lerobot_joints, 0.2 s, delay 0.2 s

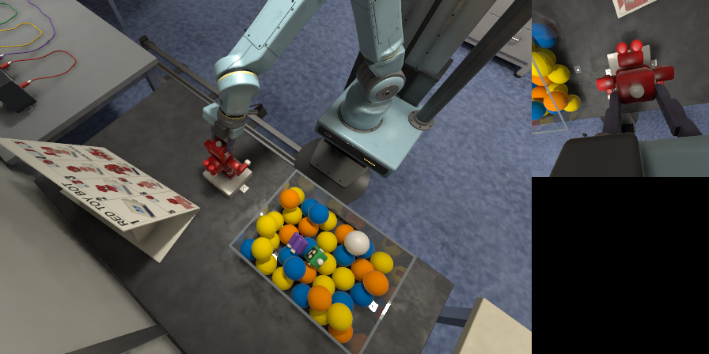R joints 39 22 20 108 -11 40 -31, 542 -183 192, 32 1 -95, 1 -100 0, 43. Torso joints 458. Base. Camera 747 112 763, -32 -26 -91, -64 77 1
{"j1.pos": 39.4, "j2.pos": 22.5, "j3.pos": 20.4, "j4.pos": 107.5, "j5.pos": -11.3, "j6.pos": 39.7, "j7.pos": -31.4, "grip.pos": 59, "t1.pos": 458.4, "forward.pos": 0.0, "left.pos": 0.0, "turn_left.pos": 0.0}

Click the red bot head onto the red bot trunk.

{"j1.pos": 39.1, "j2.pos": 23.3, "j3.pos": 20.0, "j4.pos": 108.2, "j5.pos": -11.2, "j6.pos": 38.0, "j7.pos": -30.7, "grip.pos": 46, "t1.pos": 458.4, "forward.pos": 0.0, "left.pos": -0.1, "turn_left.pos": 0.0}
